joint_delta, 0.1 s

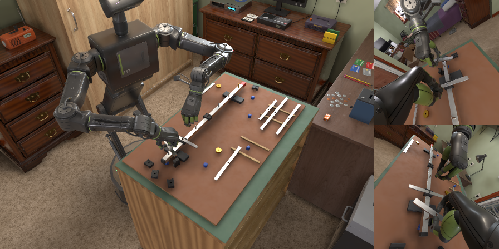R joints 84 39 -85 84 110 -62 -44, 519 -101 969, 0 0 -100, 12 99 0, 3, tips 18 33 106, 18 58 108, 6 45 63, -10 42 56, -22 42 51. L joints 76 37 -72 106 76 -62 7, 480 33 998, 4 -4 -100, -50 86 -5, 0, tips 15 -40 124, 24 -50 126, 6 -50 125, -10 -41 61, -22 -40 55. Torso joints 435. Base. Camera 1255 -534 1926, -58 42 -70, 61 79 -3

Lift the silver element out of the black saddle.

R500501500500500500499497t499503498i501494497m500500501r500500500l500500500 L500499500500500500501500t501496500i499501499m500501499r500500500l501500501 B500499496
